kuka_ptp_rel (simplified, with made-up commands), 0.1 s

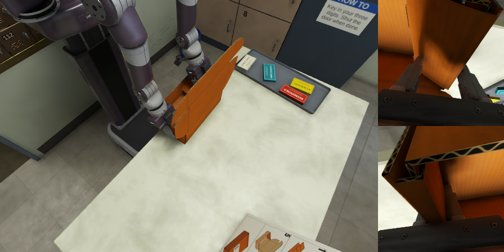R joints -11 71 31 80 8 -26 1, 471 -123 823, 41 1 -91, -3 100 0, 17. L joints -14 57 40 85 14 -27 1, 464 111 872, 44 0 -90, -1 100 0, 63. Torso joints 888. Base. Camera 758 -379 1519, -32 40 -86, 79 61 -1

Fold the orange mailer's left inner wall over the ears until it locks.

R: GRIP(9.8)
L: PTP_REL {A1 0.25, A2 1.57, A3 -0.16, A4 -1.34, A5 0.01, A6 -0.27, A7 -0.20}
L: GRIP(52.1)
